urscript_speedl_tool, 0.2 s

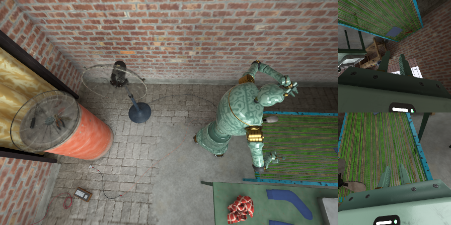R 1049 1628 182, 74 67 -4, -4 -1 -100, 24. L 1105 1222 707, 74 59 -33, 64 -48 60, 26. Base. Camera 2359, -4 91 40, 100 4 0

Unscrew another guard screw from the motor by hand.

speedl(in_tool([0.000, 0.000, 0.000, 0.00, 0.00, 0.00]), a=5) # right
rq_move(200) # right
speedl(in_tool([0.000, 0.000, 0.000, 0.00, 0.00, 0.00]), a=5) # left
rq_move(194) # left
set_base([-0.016, -0.003, 0.02])
